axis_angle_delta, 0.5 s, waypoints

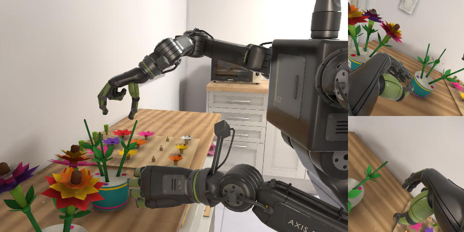R 536 -127 212, 23 2 -97, 97 6 23, 57, tips 15 5 125, 23 77 126, 6 77 126, -10 40 66, -22 39 60. L 448 141 130, 30 -87 -40, -95 -25 -16, 11, tips 15 -34 124, 21 -60 125, 4 -60 125, -12 -60 122, -28 -62 109. Base. Camera 442 786 419, -7 -97 -23, -100 7 1

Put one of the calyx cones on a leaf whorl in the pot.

right position: 6.7 -10.3 -3.8; rotation: 0.05 0.70 -0.71 7.9; gripper: 4.0; thumb: 0.0 1.2 0.0; index: 0.0 -0.6 0.0; middle: 0.0 -0.6 0.0; ring: 0.0 0.1 -0.1; little: 0.0 0.0 0.0
left position: 0.0 0.0 0.0; rotation: 0.99 0.13 0.07 0.1; gripper: 1.1; thumb: 0.0 0.0 0.0; index: 0.0 0.0 0.0; middle: 0.0 0.0 0.0; ring: 0.0 0.0 0.0; little: 0.0 0.0 0.0
base: 0.0 0.0 0.0
